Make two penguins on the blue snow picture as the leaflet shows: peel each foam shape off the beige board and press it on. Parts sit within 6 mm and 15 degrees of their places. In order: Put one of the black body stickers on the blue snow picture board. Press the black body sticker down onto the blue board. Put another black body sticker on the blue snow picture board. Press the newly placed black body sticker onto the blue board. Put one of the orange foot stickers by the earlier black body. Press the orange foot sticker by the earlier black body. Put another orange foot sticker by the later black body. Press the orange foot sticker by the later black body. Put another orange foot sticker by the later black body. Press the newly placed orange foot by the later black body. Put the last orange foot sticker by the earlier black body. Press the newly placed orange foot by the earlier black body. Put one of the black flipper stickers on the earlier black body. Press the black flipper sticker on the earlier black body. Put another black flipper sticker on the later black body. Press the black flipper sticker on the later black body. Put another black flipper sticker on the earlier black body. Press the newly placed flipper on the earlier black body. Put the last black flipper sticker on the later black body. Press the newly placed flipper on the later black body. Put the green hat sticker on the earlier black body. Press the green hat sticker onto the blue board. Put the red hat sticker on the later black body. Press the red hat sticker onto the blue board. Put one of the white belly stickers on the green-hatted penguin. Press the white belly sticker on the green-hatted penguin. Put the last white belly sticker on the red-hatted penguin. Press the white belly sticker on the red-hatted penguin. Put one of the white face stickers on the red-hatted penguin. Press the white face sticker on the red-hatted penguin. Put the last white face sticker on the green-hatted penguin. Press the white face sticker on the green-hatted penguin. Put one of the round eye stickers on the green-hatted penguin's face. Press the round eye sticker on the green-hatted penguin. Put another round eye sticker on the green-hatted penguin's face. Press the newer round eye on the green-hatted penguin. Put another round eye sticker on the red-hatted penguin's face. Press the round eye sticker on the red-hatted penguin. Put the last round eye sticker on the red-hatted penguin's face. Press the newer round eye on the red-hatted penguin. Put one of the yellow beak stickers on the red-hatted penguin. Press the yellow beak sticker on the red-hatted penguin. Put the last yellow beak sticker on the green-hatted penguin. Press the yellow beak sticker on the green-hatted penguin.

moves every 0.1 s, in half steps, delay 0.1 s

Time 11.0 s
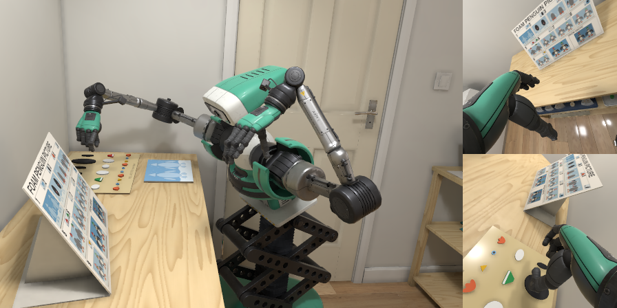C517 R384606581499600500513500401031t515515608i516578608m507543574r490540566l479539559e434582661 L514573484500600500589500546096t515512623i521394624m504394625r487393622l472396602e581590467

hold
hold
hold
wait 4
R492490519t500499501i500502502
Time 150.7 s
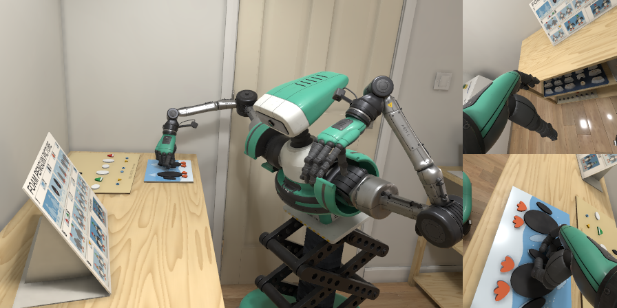C517 R443638636503599516483516403004t518533606i518561608m507543572r490541564l478539558e522570672 L559573460500600500588500547096t515512623i521394624m504394625r487393622l472396602e626590444

hold
Rt500501500i500499500
Rt500499500i500501500
Rt500498500i500502500
Rt500497500i500503500
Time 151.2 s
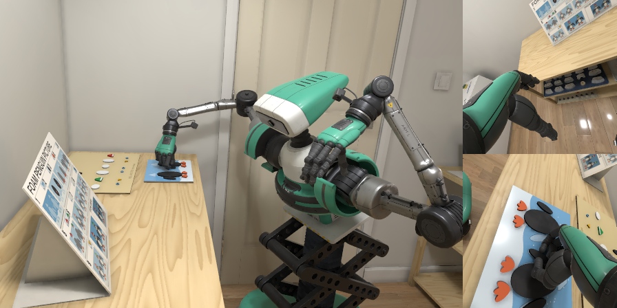C517 R443638636503599516483516403004t518533606i518561608m507543572r490541564l478539558e521570672 L559573460500600500588500547096t515512623i521394624m504394625r487393622l472396602e626590444

Rt500498500m500500501r500500501l500500501
R500498500
R502488501m500500502r500500501
R502478504l501500501
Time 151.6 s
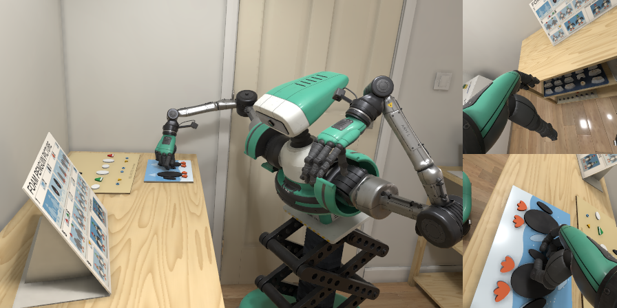C517 R443638636503599516483516403008t518530606i518564608m507543573r490541565l478539559e521570672 L559573460500600500588500547096t515512623i521394624m504394625r487393622l472396602e626590444

R502482516
R502494526
R503504521
R502508508
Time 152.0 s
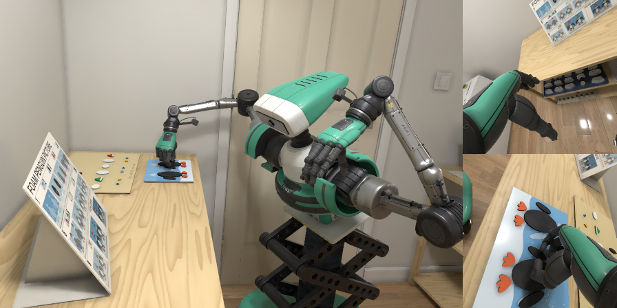C517 R444635639503599516483516403008t518530606i518564608m507543574r490541566l479539559e523569673 L559573460500600500588500547096t515512623i521394624m504394625r487393622l472396602e626590444

R500510500
R500510500
R500510500
R500508500
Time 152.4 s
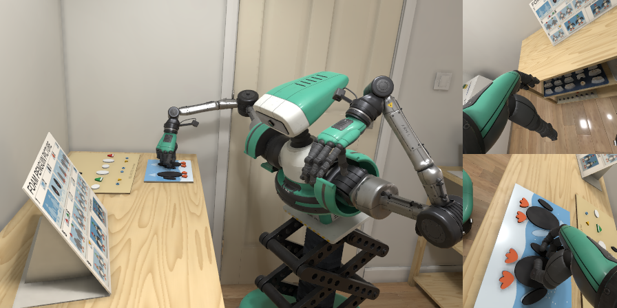C517 R444637640503599516483516403008t518530606i518564608m507543574r490541566l479539559e523570673 L559573460500600500588500547096t515512623i521394624m504394625r487393622l472396602e626590444

Rt499500500
R501506503
Ri499501501
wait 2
R501508503
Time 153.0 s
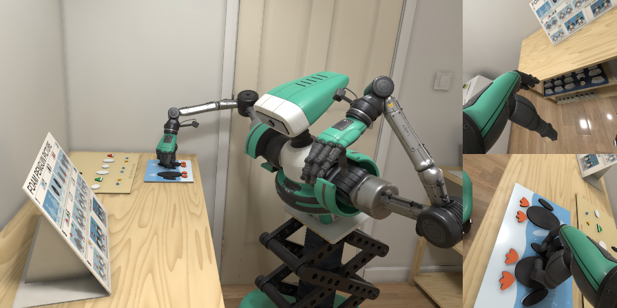C517 R444638640503599515483515403007t517531606i518563607m507543574r490541566l479539559e523570673 L559573460500600500588500547096t515512623i521394624m504394625r487393622l472396602e626590444

R501510503
Ri499502502
hold
hold
R501496503i499503503
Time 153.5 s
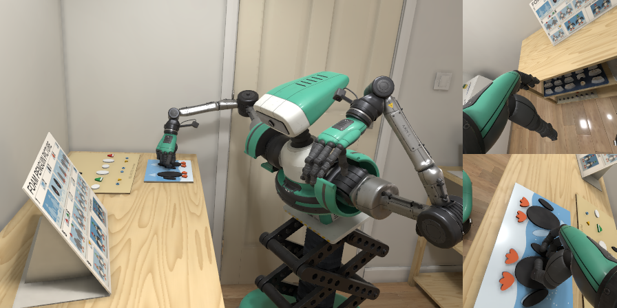C517 R444638640503599515483515403007t517531606i518563606m507543574r490541566l479539559e523570673 L559573460500600500588500547096t515512623i521394624m504394625r487393622l472396602e626590444

R499484502t500498500i498505503
R489472488500500500500
R477464470499500502500i500501499
R458468447497496501500i500499498
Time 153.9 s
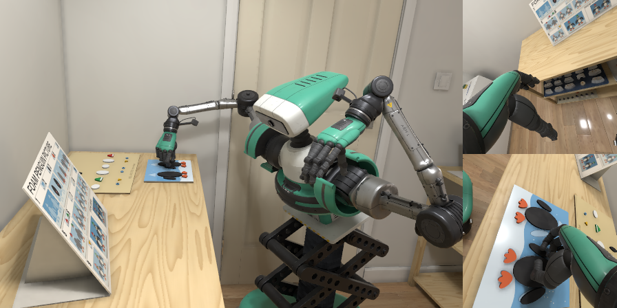C517 R442634638503599515483515403011t517529606i517567609m507543574r490541566l479539559e521571673 L559573460500600500588500547096t515512623i521394624m504394625r487393622l472396602e626590444

R445474431496494499500
R442484429494494501500
R447488432494496501500i500499500
R455490442496496502500e426620481
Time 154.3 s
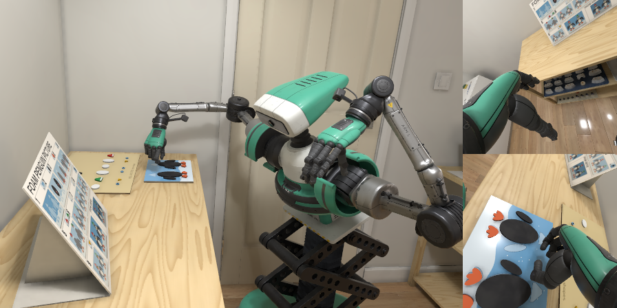C517 R432629626502599512486513402011t517529606i517566608m507543574r490541566l479539560e510579671 L559573460500600500588500547096t515512623i521394624m504394625r487393622l472396602e626590444

R461494454496498502500e427644465
R464496461496500502500e437626450
R467498460497498501500e445580446
R464494454497496501500
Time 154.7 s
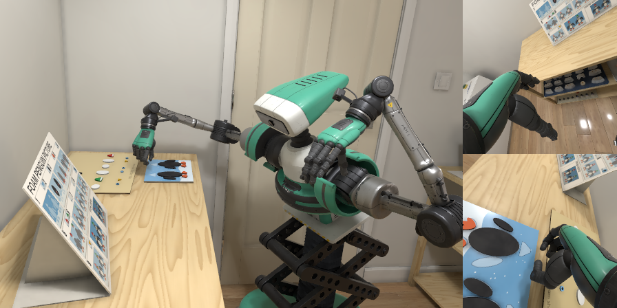C517 R424628616502600509487509401011t517529606i517565608m507543574r490541566l479539560e495605664 L559573460500600500588500547096t515512623i521394624m504394625r487393622l472396602e626590445

R452494438496496502500
R440498425495496504500
R434502416495494504500
R434504416493494503500
